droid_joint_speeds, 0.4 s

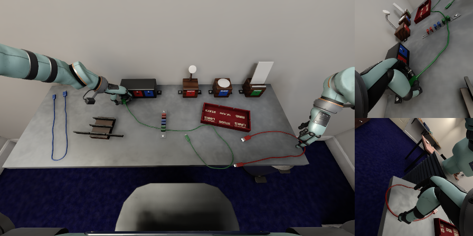R joints 29 83 -28 93 160 -135 -83, 346 -448 52, 0 0 -100, -86 51 0, 49, tips 13 -3 104, 13 81 105, 5 36 63. L joints 107 61 -136 90 -8 27 87, 526 238 16, -8 1 -100, -46 89 4, 4, tips 15 -28 91, 15 -52 91, 5 -37 56. Torso joints 209. Base. Head 0 50. Camera 154 -1 514, 51 0 -86, 0 -100 0

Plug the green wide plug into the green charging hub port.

[-0.01, 0.00, 0.01, 0.00, 0.00, 0.00, 0.00, 0.39, 0.000, 0.000, 0.000, 0.000, 0.000, 0.000, 0.000, 0.000, 0.000, 0.04, 0.04, 0.07, 0.04, -0.25, 0.25, -0.14, 1.00, 0.000, 0.000, 0.000, 0.000, 0.000, 0.000, 0.000, -0.001, -0.004, 0.000, 0.000, 0.000, 0.000, 0.00, 0.00]
